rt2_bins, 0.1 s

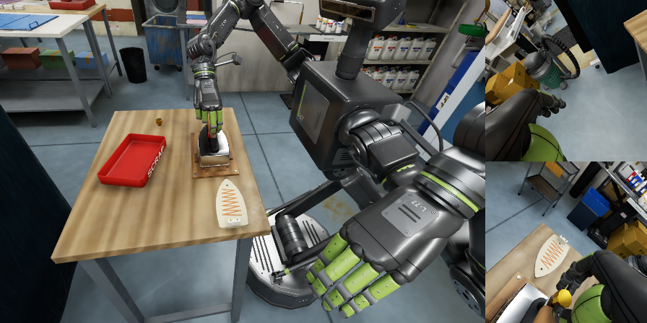R 397 -22 1012, 0 0 -100, -6 100 0, 18, tips 15 30 124, 24 63 125, 6 63 125, -9 40 59, -21 40 54. L 269 480 1099, 1 0 -100, -97 -26 -1, 96, tips 15 12 123, 21 -106 124, 4 -106 125, -13 -107 122, -28 -104 102. Base. Camera 462 597 1406, -20 -73 -65, -98 20 6

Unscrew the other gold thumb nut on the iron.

0 128 128 128 128 128 169 246 127 129 128 128 128 128 128 128 128 128 129 127 128 129 127 128 128 128 128 128 128 0 128 128 128 128 128 128 128 128 128 128 128 128 128 128 128 128 128 128
